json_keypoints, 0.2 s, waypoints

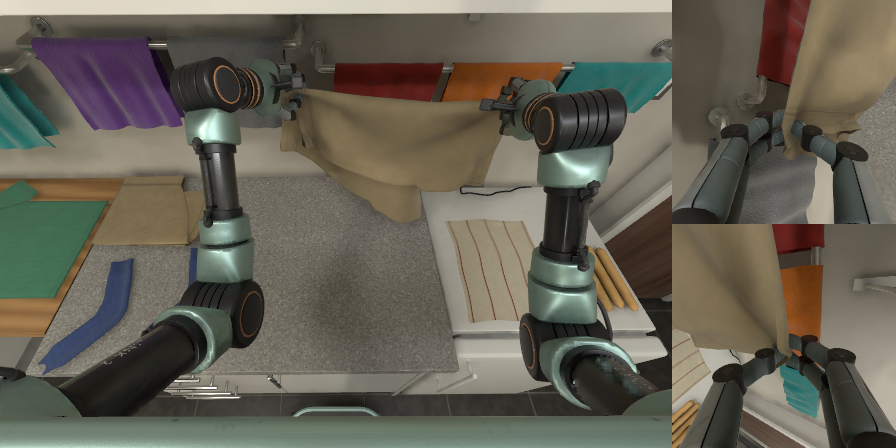R 648 -330 571, 87 -15 -47, 46 -8 88, 0, tips 0 -6 144, 12 7 146, -12 6 147. L 701 76 572, 78 -41 -47, -53 -6 -84, 1, tips 0 15 144, 12 -3 147, -12 -3 146. Base. Head 0 54. Camera 128 -1 909, 58 0 -81, 0 -100 0
{"right": {"points": [543.2, -312.5, 626.8, 643.1, -329.3, 561.7, 652.3, -330.9, 579.4], "thumb": [0.0, -5.9, 144.1], "index": [11.5, 7.5, 145.5], "middle": [-11.5, 6.3, 147.1]}, "left": {"points": [607.0, 125.4, 627.7, 695.4, 75.2, 563.1, 706.4, 76.5, 580.5], "thumb": [0.0, 15.0, 143.5], "index": [11.5, -2.5, 146.6], "middle": [-11.5, -2.9, 146.3]}, "base": [0.0, 0.0, 0.000], "head": [-0.002, 0.949]}

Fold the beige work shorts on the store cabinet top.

{"right": {"points": [542.9, -312.8, 626.8, 642.7, -329.8, 561.7, 652.0, -331.4, 579.3], "thumb": [0.0, 21.6, 125.4], "index": [11.5, -13.3, 134.7], "middle": [-11.5, -18.7, 133.0]}, "left": {"points": [606.7, 126.0, 628.0, 695.2, 75.8, 563.6, 705.9, 77.0, 580.5], "thumb": [0.0, -12.1, 128.5], "index": [11.5, 20.6, 132.6], "middle": [-11.5, 19.4, 132.3]}}
